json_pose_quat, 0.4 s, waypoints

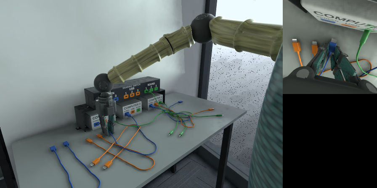R 790 105 22, 0 0 -100, 6 -100 0, 18. Camera 79 353 430, 81 -50 -30, -53 -85 -2
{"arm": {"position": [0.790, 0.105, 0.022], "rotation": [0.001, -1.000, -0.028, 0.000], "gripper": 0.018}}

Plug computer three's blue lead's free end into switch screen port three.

{"arm": {"position": [0.800, 0.033, 0.118], "rotation": [0.005, -0.998, -0.055, -0.036], "gripper": 0.000}}
